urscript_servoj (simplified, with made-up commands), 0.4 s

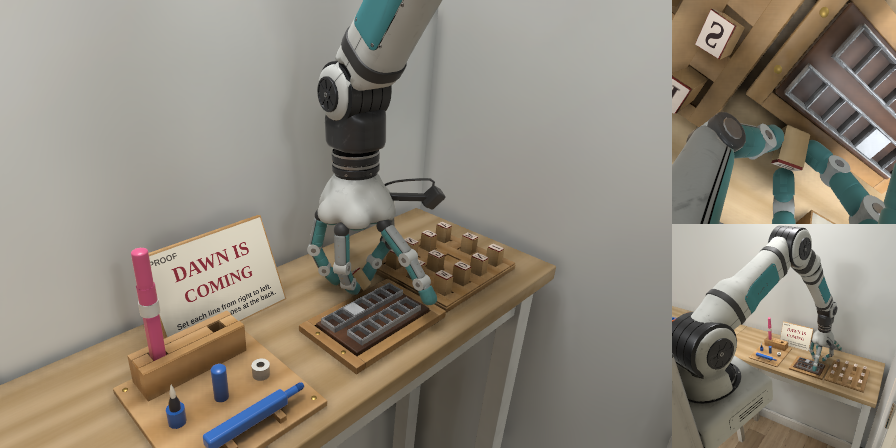R joints -4 60 83 -1 40 -85, 646 38 28, -6 -2 -100, 0 100 -2, 26, tips 0 -14 144, 111 -36 130, 15 15 147, -17 23 147, -112 -36 129. Torso joints 767. Base. Camera 118 361 420, 78 -43 -45, -47 -88 1
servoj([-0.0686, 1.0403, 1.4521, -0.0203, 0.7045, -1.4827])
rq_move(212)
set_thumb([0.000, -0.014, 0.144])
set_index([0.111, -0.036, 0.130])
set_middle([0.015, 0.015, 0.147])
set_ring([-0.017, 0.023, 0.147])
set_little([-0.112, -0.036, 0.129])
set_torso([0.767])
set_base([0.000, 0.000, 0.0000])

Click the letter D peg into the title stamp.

servoj([-0.0674, 1.0258, 1.4803, -0.0210, 0.6910, -1.4832])
rq_move(237)
set_thumb([0.000, -0.010, 0.143])
set_index([0.112, -0.036, 0.129])
set_middle([0.012, 0.009, 0.145])
set_little([-0.111, -0.036, 0.130])
set_base([0.000, 0.000, 0.0001])
